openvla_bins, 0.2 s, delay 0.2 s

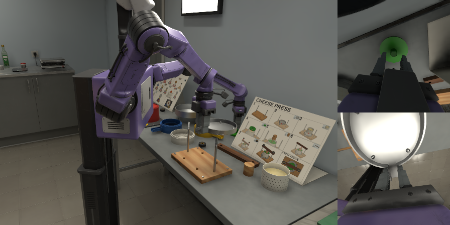R 132 63 999, -1 95 31, 47 28 -83, 26. L 413 74 1531, -1 95 32, -2 32 -95, 42. Base. Camera 620, 1 -95 -32

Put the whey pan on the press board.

118 144 150 128 128 128 0 128 128 128 128 128 128 113 128 128 128
